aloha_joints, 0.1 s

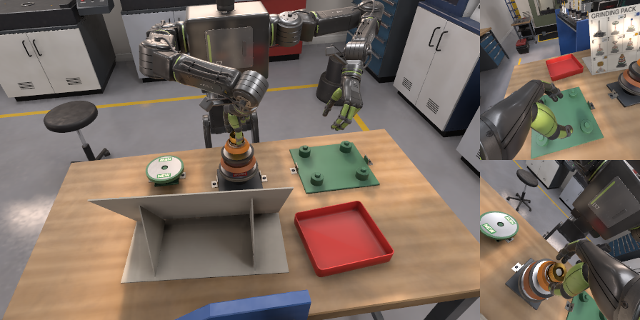R joints 101 2 -101 56 132 -114 -134, 447 -23 195, -1 0 -100, -98 -20 1, 51, tips 14 14 124, 24 79 125, 6 80 125, -10 40 64, -22 40 57. L joints 74 100 -79 134 80 -40 54, 372 295 160, 4 -47 -88, -100 -10 1, 62, tips 15 -8 125, 24 -85 125, 6 -85 125, -10 -40 66, -21 -39 60. Torso joints 464. Base. Camera 1166 -71 723, -75 6 -66, 12 99 -4
[1.290, 1.754, -1.382, 2.346, 1.397, -0.697, 0.938, 0.64, 0.015, -0.008, 0.125, 0.024, -0.085, 0.125, 0.006, -0.085, 0.125, -0.010, -0.040, 0.066, -0.021, -0.039, 0.060, 1.765, 0.037, -1.770, 0.981, 2.297, -1.998, -2.333, 0.53, 0.014, 0.014, 0.124, 0.024, 0.079, 0.125, 0.006, 0.080, 0.125, -0.010, 0.040, 0.064, -0.022, 0.040, 0.057, 0.464, 0.000, 0.000, 0.000]

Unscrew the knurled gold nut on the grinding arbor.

[1.289, 1.753, -1.382, 2.347, 1.394, -0.697, 0.941, 0.64, 0.015, -0.008, 0.124, 0.024, -0.084, 0.125, 0.006, -0.085, 0.125, -0.010, -0.040, 0.067, -0.021, -0.039, 0.060, 1.765, 0.115, -1.769, 1.031, 2.382, -1.876, -2.097, 0.53, 0.015, 0.014, 0.124, 0.024, 0.079, 0.125, 0.006, 0.080, 0.125, -0.010, 0.040, 0.065, -0.022, 0.040, 0.059, 0.464, 0.000, 0.000, 0.000]
